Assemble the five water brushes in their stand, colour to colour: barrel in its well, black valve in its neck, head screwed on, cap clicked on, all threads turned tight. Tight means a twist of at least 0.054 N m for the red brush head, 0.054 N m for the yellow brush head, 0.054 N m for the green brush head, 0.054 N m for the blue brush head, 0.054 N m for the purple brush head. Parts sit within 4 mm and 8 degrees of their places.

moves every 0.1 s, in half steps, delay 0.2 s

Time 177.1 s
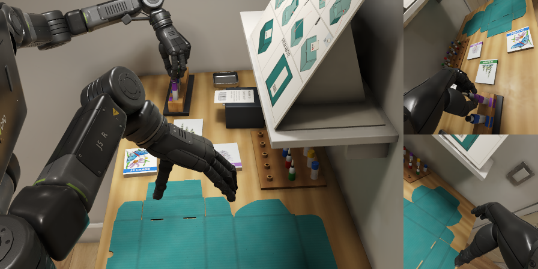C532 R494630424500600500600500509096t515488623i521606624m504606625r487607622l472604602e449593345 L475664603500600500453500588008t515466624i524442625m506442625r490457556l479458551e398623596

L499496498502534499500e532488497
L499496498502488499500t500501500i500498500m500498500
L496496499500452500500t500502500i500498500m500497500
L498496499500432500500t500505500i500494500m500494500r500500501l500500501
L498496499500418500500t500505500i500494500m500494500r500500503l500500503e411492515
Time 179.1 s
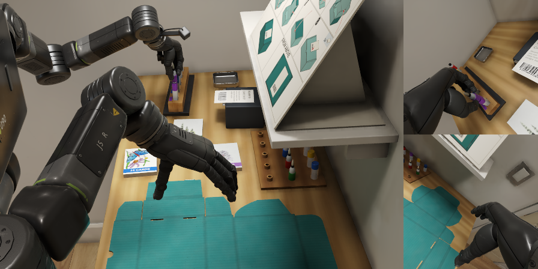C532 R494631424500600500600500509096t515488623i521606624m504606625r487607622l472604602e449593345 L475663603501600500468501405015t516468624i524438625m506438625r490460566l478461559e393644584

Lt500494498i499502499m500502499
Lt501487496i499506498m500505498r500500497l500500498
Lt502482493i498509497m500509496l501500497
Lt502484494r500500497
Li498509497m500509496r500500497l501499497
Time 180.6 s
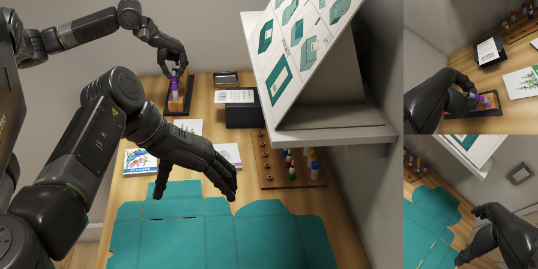C532 R494630424500600500600500509096t515488623i521606624m504606625r487607622l472604602e449593345 L475663603500600500400500492008t516464624i524441625m507440625r490459557l479459552e376631592

L502498499498602501500r500498499l500499499
L502498501500604500500
L501498502499602498500e587488505
L500498500499600498500
L501498498500594500500t500492498i499504499m500504499
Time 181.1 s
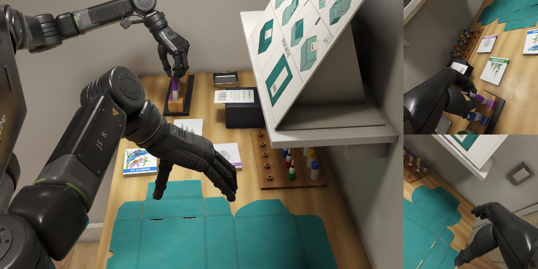C532 R494630424500600500600500509096t515488623i521606624m504606625r487607622l472604602e449593345 L475664603500600500426499568008t516465624i524441625m507441625r490457556l478458551e386625596

L501498498500584500500t501500500i500500501m500501500
L501496498500552500500t500501500i500499500m500499500e553484496
L499496498502506499500t500501500i500498500m500498500
L496498499502464501500t499501499i500498499m500497499
L498498499500438500500t499502500i500497500m500497500
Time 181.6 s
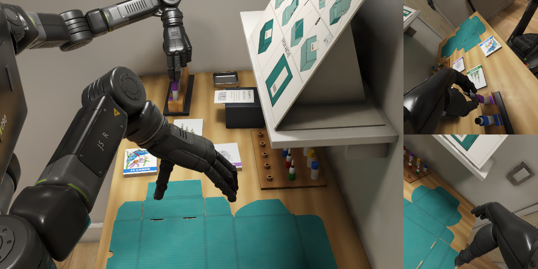C532 R494631424500600500600500509096t515488623i521606624m504606625r487607622l472604602e449593345 L476664603500600500483501599012t517467624i524440625m507440625r490457556l478458551e408623594

L498498499500422500500t499505500i500495500m500494500r500500503l500500502
L499496498499414498500t499505500m500496500r500502506l501502505e408502507
L501496496499408498500i500497500m500497500r500504505l501503505e417526492
L499498496500402500500t500502500r500502505l500501504e423536484
L499498496500396500500r500499503l500500503
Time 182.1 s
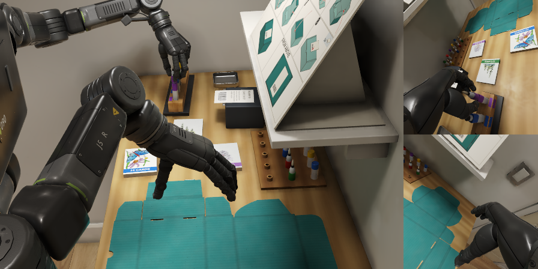C532 R494630425500600500600500509096t515488623i521606624m504606625r487607622l472604602e449593345 L475664603500600500429500570022t515471624i524434625m507433625r490458560l478459554e391622597

L499496496500396500500r500499503e451546472
L499496496500394500500r500500502l500500502e474556466
L501498498500392500500r500501502
L503500497500392500500
L503500497500390500500l501501501
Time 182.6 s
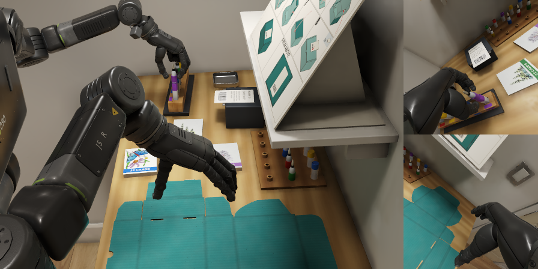C532 R494630424500600500600500509096t515488623i521606624m504606625r487607622l472604602e449593345 L475663603500600500401500486024t515473624i524434625m507433625r490459565l478460558e376633591

L501500498500392500500i500501500
L501498498500400500500t500496500i500504500m500504500e570522489
L502498499501414502500
L502498499501444502500i500504500
L501498498501476502500t500497500i500505500m500504500
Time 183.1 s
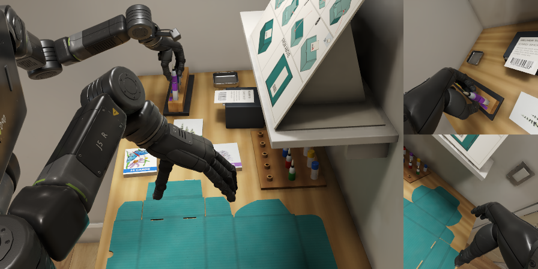C532 R494631424500600500600500509096t515488623i521606624m504606625r487607622l472604602e449593345 L475663603501600500453500412020t515471624i524436625m507435625r490460566l479461559e386640587

Lt500497500
Lm500504500
Lt500501500i500501500m500500501
Lt500495498i499503499m500502499
L500500500500518500500t501487496i499506498m499505498r500500497l500500497
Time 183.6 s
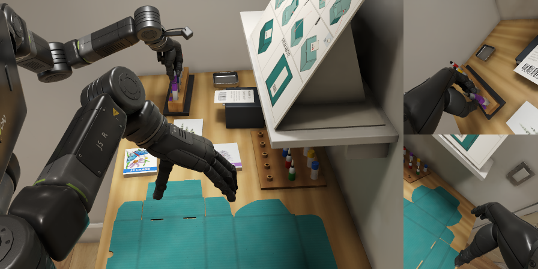C532 R494630424500600500600500509096t515488623i521606624m504606625r487607622l472604602e449593345 L475663603500600500469500405012t515468624i524441625m507440625r490460566l479461559e393642586

L500500500500546500500t502482494i498509497m499508496
L498498499500572500500r500500497l501500497
L498498499500590500500t501484495i498509497r500500497l501499498
L498498499500598500500i498510496l501499498
L498500501500602500500t500485495r500500497l500500498
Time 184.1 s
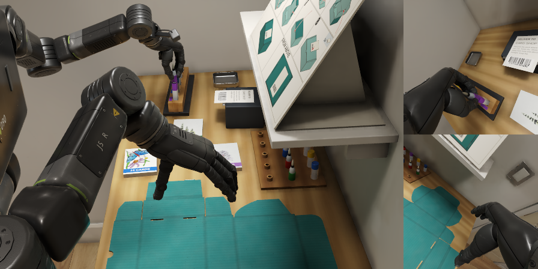C532 R494630424500600500600500509096t515488623i521606624m504606625r487607622l472604602e449593345 L475664603500600500436500423008t516465623i523441625m506441624r490460563l479461556e386639588

L500500500500602500500r500500497l500500498
L501498502500600500500
L501498502500602500500r500499497l500499498e516470518
L501500502499602498500
L500498500498600499500
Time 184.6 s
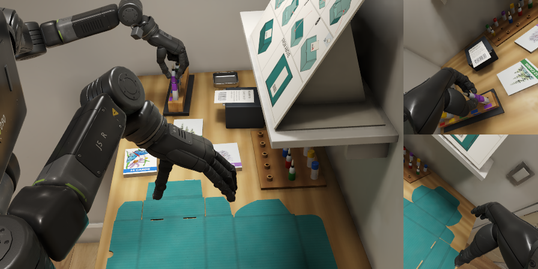C532 R494630424500600500600500509096t515488623i521606624m504606625r487607622l472604602e449593345 L475664603499600501401499512008t516465624i523442625m506441624r491460558l479460553e377627594

L500498500500598500500r499499499l500499499
L502498499500598500500e588492502
L502498499500598500500
L502498499500594500500t500491497i499505498m500504498
L502498499502584499500t500499500i500501500m500501500
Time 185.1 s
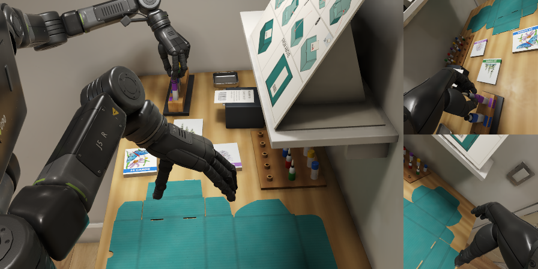C532 R494630424500600500600500509096t515488623i521606624m504606625r487607622l472604602e449593345 L475664603500600500439500579008t516465624i523442625m506441624r490458556l478458551e390623596

L501496498500556500500t500501500i500499500m500499500r501500500e558486492
L499496498500510500500t500501500i500499500m500498500
L498498501502468499500t500501500i500498500m500497500e463490515
L498498499502440499500t500502500i500498500m500497500
L497498497500426500500t499505500i500494500m500495501r500502502l500502502e415492516
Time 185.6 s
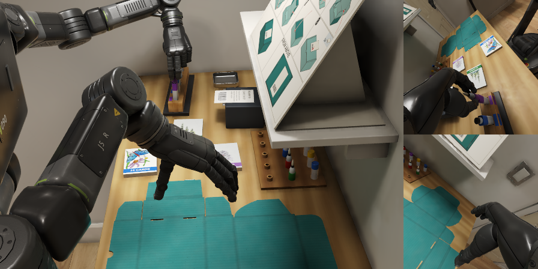C532 R494631424500600500600500509096t515488623i521606624m504606625r487607622l472604602e449593345 L475664603500600500474500596013t516467624i523440625m506439624r491458557l478458551e404621595

L497496497499418498500r499501506l500501503e410494511
L501496496499416498500r499501506l500502506e418514498
L501496496500410500500t500502500e426526490
L499500498500400500500m501499500r500500502l500500502
L498498499500396500500r500500502l501500502e446550472
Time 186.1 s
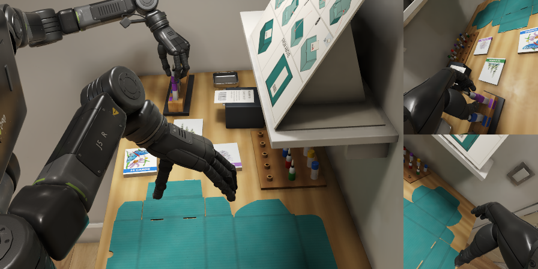C532 R494630424500600500600500509096t515488623i521606624m504606625r487607622l472604602e449593345 L475664603500600500416500554023t515472624i523434625m506434625r490460563l478461557e384623597

L499498496499394498500r500500502e473580456
L501498496500390500500r500500502e495574460
L501498498498390501500r500500502l500500501
L503498497500388500500l500500501
L503500497500388500500
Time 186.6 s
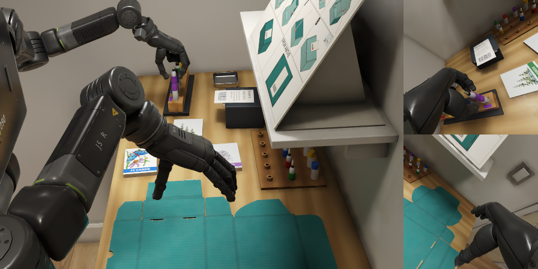C532 R494630424500600500600500509096t515488623i521606624m504606625r487607622l472604602e449593345 L475664603500600500404500472024t515473624i523434625m507433625r490460565l479461559e376635590

L503500497501394502500t500496500i500504500m500505500e571522488
L501500498499408502500
L501498498501438502500i500505500m500505500
L501500498501472502500t500497500i500505500m500505500
L499500498t500497500
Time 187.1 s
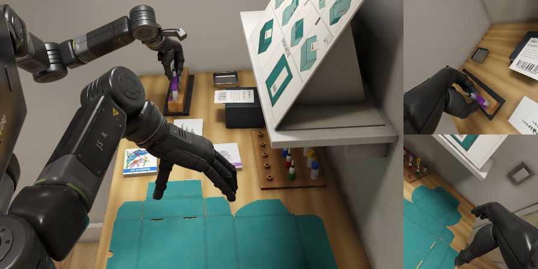C532 R494630424500600500600500509096t515488623i521606624m504606625r487607622l472604602e449593345 L475664603501600500462500407017t515470624i523437625m507438625r490460566l479461559e390642586

hold
hold
Lt501491497i499505498m499505497r500500498l500500498
L499498498500512500500t501484494i499508497m499508496r500500497
L498498501500540500500t501483494i499508497m499508496l501500497
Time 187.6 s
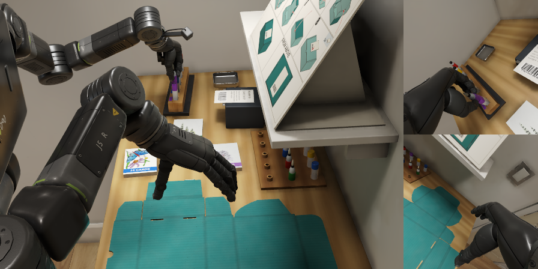C532 R494630424500600500600500509096t515488623i521606624m504606625r487607622l472604602e449593345 L475664603500600500468500405012t515468624i524441625m507441626r490460566l479461559e393643585

L498498501500566500500t501483494i499508497m500508496r500500497
L498498501500588500500t501486496m500508497r500500497l501499498
L498498499500598500500t501485495l501500498
L498498499500602500500i498508497r500500497l500500498
L500498500500602500500l500500498
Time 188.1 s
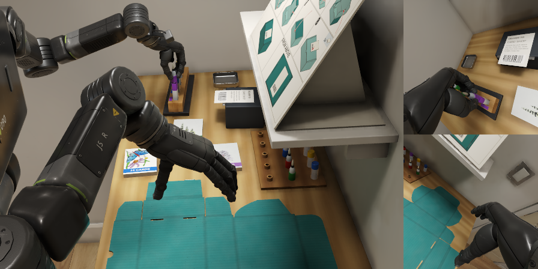C532 R494630424500600500600500509096t515488623i521606624m504606625r487607622l472604602e449593345 L475664603500600500426500433008t516466624i524442625m506442625r490460562l479460556e383639588

L501498502499602498500t500484494r500499497l500500498
L501498502498602499500e512468520
L500498500498602501500r500499498l500499498
L502498499500602500500
L502498499500604500500e570476513
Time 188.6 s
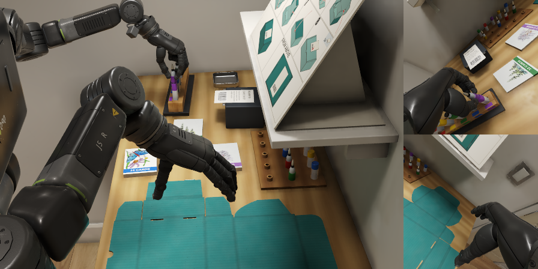C532 R494630424500600500600500509096t515488623i521606624m504606625r487607622l472604602e449593345 L475664603500600500401500517008t516466623i524442625m506442625r490459558l479460553e377629593

L500498500499604498500r499499499l500499499
L500498500500602500500
L502498499500598500500t500492497i499505498m500504498r500499500
L501498498500584500500t500499500i500501500m500501500r501501501l500501500
L499496498500556500500t500501500i500499500m500499500e558486492
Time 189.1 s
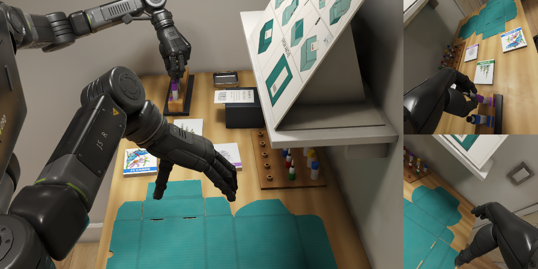C532 R494630424500600500600500509096t515488623i521606624m504606625r487607622l472604602e449593345 L475664603500600500453500588008t516465623i524442625m506442625r490458556l478459551e395624596

L498496499502512499500t500501500i500498500m500498500
L498498499502470499500t500501500i500498500m500497500e460490513
L497498497500440500500t500502500i500497500m500497500
L498496499500424500500t499505500i500494500m500492500r500501502l500500503e415494516
L499496496500414500500m500494500r499500504l501501503e412512504
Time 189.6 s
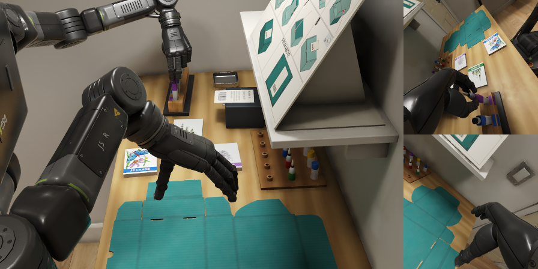C532 R494631424500600500600500509096t515488623i521606624m504606625r487607622l472604602e449593345 L475664603500600500469500595013t516468624i524440625m506440625r491459557l478460551e404622595

L499496496499408498500i499496500r500501504l501501506e417528492
L499496498499402498500r499499505
L499498498500398500500r500500504e429528483
L499498496500394500500r500499503l500500502e450552470
L499498496500394500500r500500502l500500502
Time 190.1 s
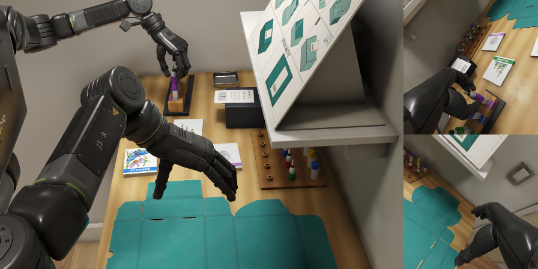C532 R494630424500600500600500509096t515488623i521606624m504606625r487607622l472604602e449593345 L475664603500600500406500534024t516473624i523433625m506433625r490460564l479461558e380626595

L501498496500392500500e489544474
L501500496500392500500
L503500497500390500500
L504498499500392500500
L502498499500398500500t500497500i500504500m500504500
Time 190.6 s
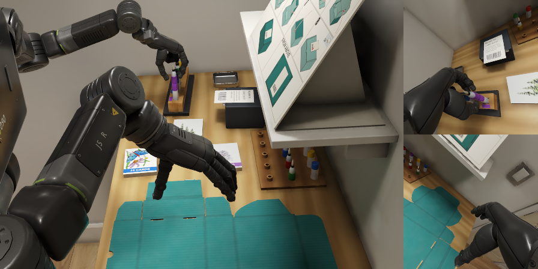C532 R494630424500600500600500509096t515488623i521606624m504606625r487607622l472604602e449593345 L475664603500600500413500451024t515473624i523433625m506433625r490460566l479461559e377636589

L501500498501410502500
L501500498499440502500m500504500
Lt499497500i500504500m500505500
L498500499501494502500i500504500
Li500504500
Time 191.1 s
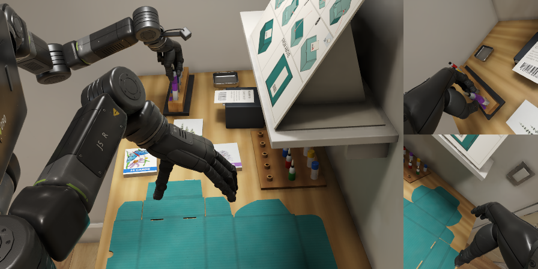C532 R494631424500600500600500509096t515488623i521606624m504606625r487607622l472604602e449593345 L475664602501600500468500405016t515470624i523438625m506438625r490460566l479461559e393643585

L499498498t500497500m500502500
Lt501500500i500501500m500501500
L500498500500516500500t501494499i500503499m500503499r500500499l500500499
L500500500500542500500t501491497i499504498m500504498r500500497l501500497
L498500499500570500500
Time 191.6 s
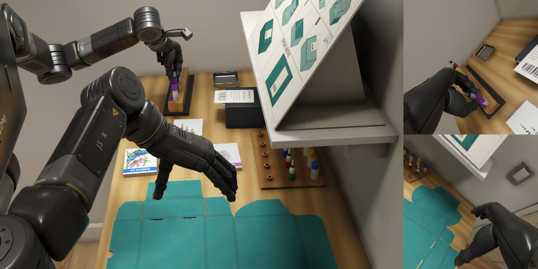C532 R494630424500600500600500509096t515488623i521606624m504606625r487607622l472604602e449593345 L475664602500600500468500405013t515469624i524440625m506441625r490460566l479461559e393643585

L498498499500588500500t500490497i499505498m500504498r500500497
L498498501500598500500t500489497i499507498m500505498r500500497l501500498
L500498500500600500500t500488496i499508498l500500498
L500498500500602500500t500486495i498509497m499506497r500500497l500500498
L500498500500602500500m499507497r500500497l500500498e492468517
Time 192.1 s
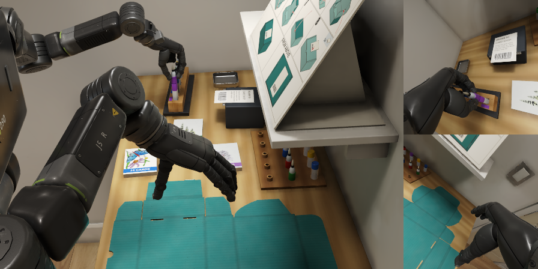C532 R494630424500600500600500509096t515488623i521606624m504606625r487607622l472604602e449593345 L475664603500600500410500457009t516466623i524441625m507443624r490460561l479461555e377634590

L500498500500602500500t501485495i498510497m499508497l500499498
L500498500499602498500r500499498l500499498
L501498502498602499500e555474518
L501498502498604501500
L502498499500602500500r499499499l500499499
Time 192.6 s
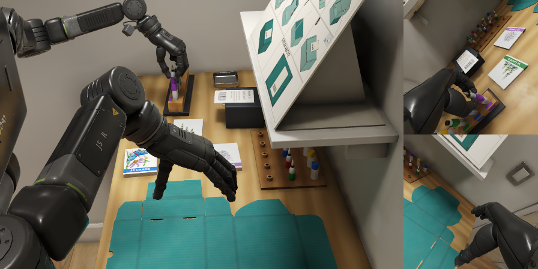C532 R494630424500600500600500509096t515488623i521606624m504606625r487607622l472604602e449593345 L475664603500600500411500545008t515466623i524441625m506444625r490459558l479460552e382626595

L500498500502600499500
L499498498500592500500t500491497i499505498m500503498r500500499
L501496498500582500500t500499500i500501500m500501500r501501501l500501501
L501496498500556500500t500501500i500499500m500499500e558488492
L502496499502512499500t500501500i500498500m500498500
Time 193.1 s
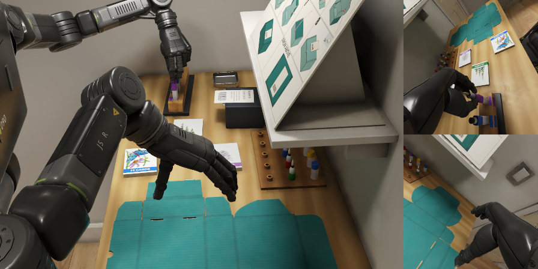C532 R494631424500600500600500509096t515488623i521606624m504606625r487607622l472604602e449593345 L475664603500600499468501595008t515466623i524441625m505444624r490459557l478459551e400624595

L500498500502468499500t500502500i500498500m500498500
L498498499500440500500t500502500i500497500m500497500
L496498499500424500500t500506500i500494500m500492500r500500502l501500502
L497496497500416500500t500505500r499500504l500500503e408490513
L500496494500412500500t500503501m501495501r499501504l500501503e416516497
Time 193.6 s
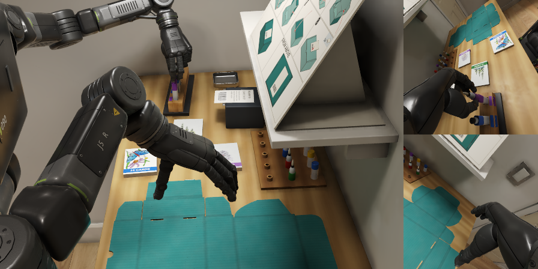C532 R494630424500600500600500509096t515488623i521606624m504606625r487607622l472604602e449593345 L475664603500600500456500590015t515469624i524438625m505440625r491460558l478460553e401622596

L501496496499406498500l500500502e423530486
L499498498500398500500r500500502l500500502e426532481
L499498498500394500500r500500502e450558469
L499498496500392500500r500500502l500500502e477580455
L499498498500388500500r500500502
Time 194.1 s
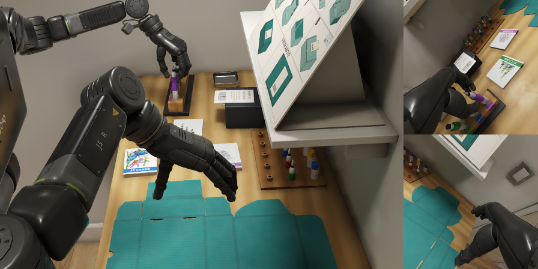C532 R494630424500600500600500509096t515488623i521606624m504606625r487607622l472604602e449593345 L475664603500600500404500527025t515473625i524433625m506434626r490460563l478460557e380626595

L501498498500386500500r500500502e517548470
L503500497500386500500l501500501
L503500495500388500500t500497500i500502500m500502500r500499501l501501501
L503498497501400502500t500494500i500505500m500506500l501501501e570518489
L503500497501414502500t500494500i500505500
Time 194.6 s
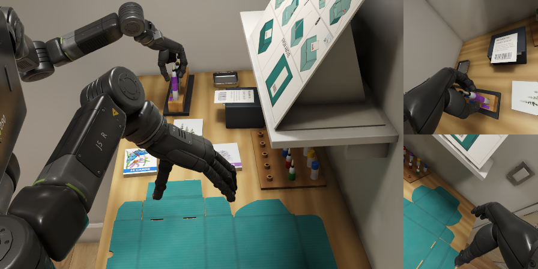C532 R494630424500600500600500509096t515488623i521606624m504606625r487607622l472604602e449593345 L475664603501600500426501433025t515473625i524433625m506434626r490460566l478460559e380641586

L501498498501444502500t500494500i500506500m500506500
L499500498501476502500t500497499i500502499m500502499
Lt501491497i499504499m500505498r500500499l500500499
Lt501485495i499506498m499507497r500500497l500500497
L499498498t501484495i499507498m499507497l501500497
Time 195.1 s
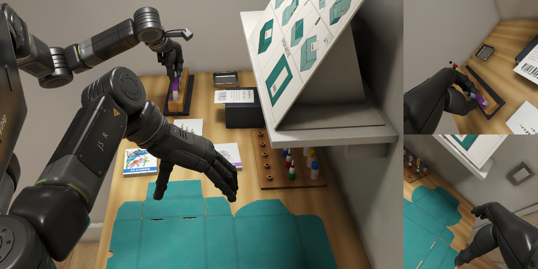C532 R494631424500600500600500509096t515488623i521606624m504606625r487607622l472604602e449593345 L475664603501600501469501405012t515467625i524439625m506440625r490460566l479461559e394645583

Lt501485495i499508498m499507497r500500497
L499498498498516501500t501484494i498509497m500508496r500500497l501499497
L499498498498542501500
L498498501500568500500t501484494i498510497m500508497r500500497
L498498501500586500500t501483494r500500497l500500498
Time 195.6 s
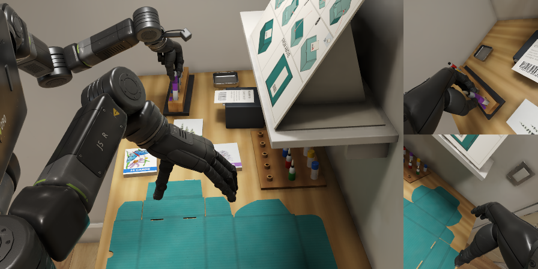C532 R494631424500600500600500509096t515488623i521606624m504606625r487607622l472604602e449593345 L475664602500600500461500408008t515464624i524440625m506441625r490460562l479461555e393645583

L498498499500596500500m500508497l500500498
L499498498500598500500
L500498500499598498500r500499498l500499499
L501498502499600498500
L501498502500600500500
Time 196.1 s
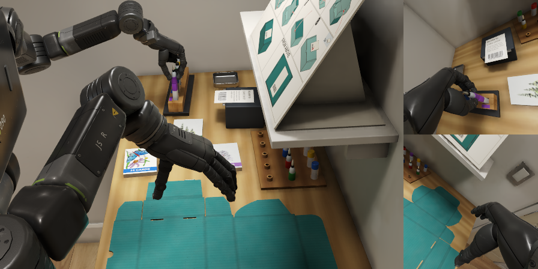C532 R494630424500600500600500509096t515488623i521606624m504606625r487607622l472604602e449593345 L475664602499600500407499463008t515464624i524440625m506442625r490460558l479460552e378637589

L500498500500600500500r499499499l500499499e533468522
L502498499498600501500
L502498499498600501500
L500498500500586500500i498510496r500498499
L499498498499564498500t498485495i498509497m500505498
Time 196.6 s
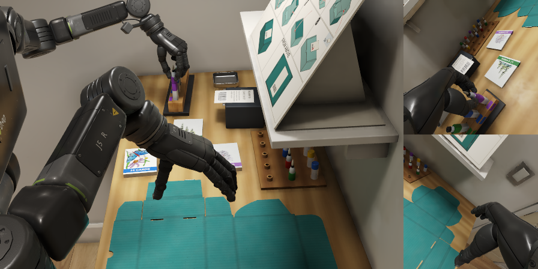C532 R494630424500600500600500509096t515488623i521606624m504606625r487607622l472604602e449593345 L475664603500600500413500549008t517464624i524440626m506442625r490458557l478458551e382628594

L499496498500546500500
L497496497500538500500t496484494i498511496
L497496497502536499500
L499496498500494500500i498513495m500505497
hold
